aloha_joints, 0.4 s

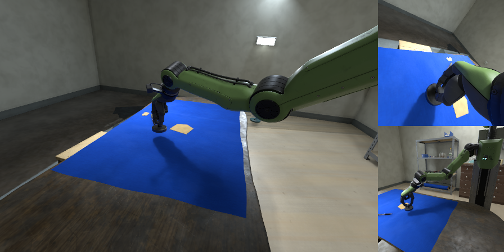R joints 40 27 56 -69 35, 637 -474 655, -1 0 -100, 67 -74 -1, 14, tips 16 32 124, 23 61 125, 6 61 125, -10 41 56. Torso joints 505. Camera 393 124 939, 18 -89 -42, -97 -23 7
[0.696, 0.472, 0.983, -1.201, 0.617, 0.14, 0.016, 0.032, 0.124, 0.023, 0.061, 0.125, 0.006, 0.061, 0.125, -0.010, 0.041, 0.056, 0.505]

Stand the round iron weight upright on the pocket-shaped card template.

[0.714, 0.589, 0.845, -1.158, 0.765, 0.00, 0.017, 0.052, 0.117, 0.022, 0.050, 0.122, 0.006, 0.051, 0.121, -0.010, 0.041, 0.056, 0.506]
